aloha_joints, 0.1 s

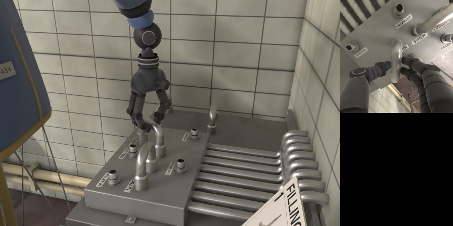R joints 131 19 -124 128 -53 20 -28, 569 -25 154, 0 0 -100, -74 -67 0, 21, tips 0 -24 176, 15 20 178, -15 20 178. Torso joints 642. Camera 696 -840 550, -7 91 -40, 100 8 0
[2.288, 0.333, -2.159, 2.229, -0.919, 0.347, -0.497, 0.14, 0.000, -0.024, 0.176, 0.015, 0.020, 0.178, -0.015, 0.020, 0.178, 0.642]

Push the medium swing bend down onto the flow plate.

[2.299, 0.336, -2.149, 2.227, -0.924, 0.364, -0.487, 0.16, 0.000, -0.026, 0.176, 0.015, 0.022, 0.178, -0.015, 0.022, 0.178, 0.642]
